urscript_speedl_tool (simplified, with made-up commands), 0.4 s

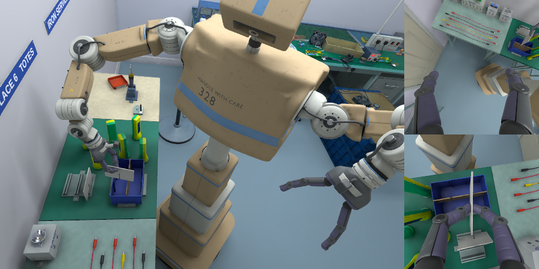R -199 892 561, 44 89 -9, -12 -4 -99, 0, tips 0 -6 144, 0 6 145. L 332 510 243, -46 87 -19, -48 -7 87, 126, tips 0 75 146, 0 -74 147. Base. Camera 1076, 13 74 66, 99 -17 0

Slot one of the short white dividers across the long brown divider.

right: speedl(in_tool([0.053, 0.006, 0.043, 0.15, 0.00, -0.36]), a=5)
right: rq_move(255)
right: set_thumb([0.000, 0.000, 0.000])
right: set_index([0.000, 0.000, 0.000])
left: speedl(in_tool([-0.001, -0.002, 0.000, 0.00, 0.00, 0.00]), a=5)
left: rq_move(0)
left: set_thumb([0.000, 0.000, 0.000])
left: set_index([0.000, 0.000, 0.000])
set_base([0.000, 0.000, 0.000])
